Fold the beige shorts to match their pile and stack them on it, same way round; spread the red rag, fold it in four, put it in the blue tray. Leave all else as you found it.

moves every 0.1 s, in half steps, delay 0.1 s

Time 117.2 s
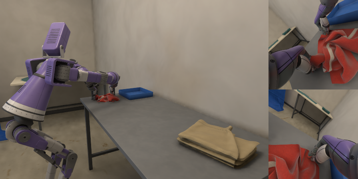C512 R444612695500600500462500593000t511541624i521548625m510555626r488547622e438553603 L408612662500600500496500400000t513455623i522449626m503453626r488453621e353533679

R507466493 L496466498500508500500
R510464494500502500500 L494464499500510500500
R510464494500502500500 L496464498501510502500e489468502
R509464492500502500500 L497462499501508502500
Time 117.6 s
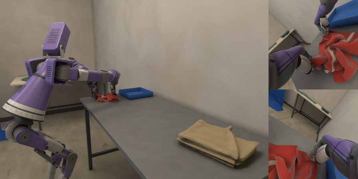C512 R445605694500600500463501593000t511541624i521548625m510555626r488547622e442550601 L407605661501600500491500400000t513455623i522449626m503453626r488453621e351529680

R511460491500502500500 L497460499500510500500
R511462488500504500500 L497460499500512500500
R511458488500506500500 L498458501500514500500t508464478
R512460485500510500500 L499458503500514500500
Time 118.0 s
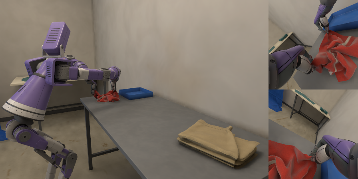C512 R448597692501600500465500594000t511541624i521548625m510555626r488547622e445546598 L406597661500600500483500401000t513455623i522449626m503453626r488453621e348523681

R515458486500510500500 L498460504500516500500
R516460483500510500500 L497460507500518500500
R516458483498510501500 L495458508500518500500e467472504
R516460483498512501500e520472478 L495460510500516500500e467468504
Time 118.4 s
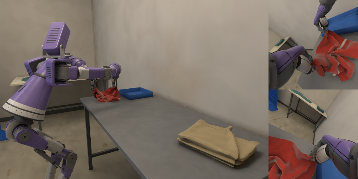C512 R450589689501600500472500596000t511541624i521548625m510555626r488547622e450542593 L406589662500600500472501404000t513455623i522449626m503453626r488453621e342518682

R516460481500512500500e520470476 L495460510499516503500e465476505
R518460479500512500500 L496460512498518501500e463482504
R517464478500510500500 L494464513500518500500e461486505
R517466478500510500500 L492466514500516500500e463488504
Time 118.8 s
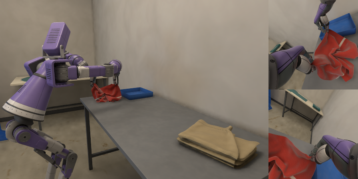C512 R454580685501600499480501598000t511541624i521548625m510555626r488547622e453536588 L405580664500600500460500408000t512455623i522449626m503453626r488453621e335513683

R517466478500510500500 L492466514500516500500e462486503
R518468479500510500500 L494468513500514500500
R515470479500508500500 L492472514500514500500
R517472478500508500500 L493472516500514500500
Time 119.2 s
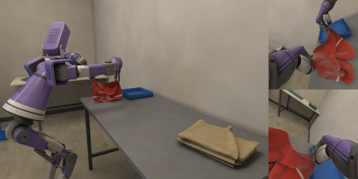C512 R457573680501600500487501599000t511541624i521548625m510555627r488547622e456533583 L403573667500600500450500413000t512455623i522449626m503453626r488453621e327510684

R515474479498508501500 L492474514500514500500
R514476482498508501500 L494476513500512500500
R511480484500506500500 L495480510500510500500
R508488490 L497488507
